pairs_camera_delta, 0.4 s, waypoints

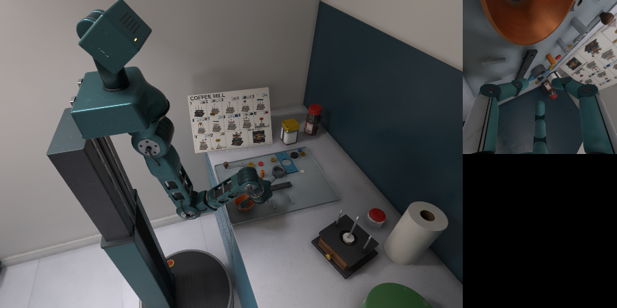R 141 125 1146, 31 -12 94, -19 -98 -6, 45, tips 0 -31 153, 27 16 153, -26 15 152. Base. Camera 991, -4 -73 -68

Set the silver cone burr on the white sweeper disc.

position x=-40 y=-7 z=+20 rotation rx=-16.2 ry=-8.0 rz=-18.2 grip=-1 index index_x=+0 index_y=+0 index_z=+0 middle middle_x=+0 middle_y=+0 middle_z=+0 | base forward=+0 left=+0 turn_left=+0.0
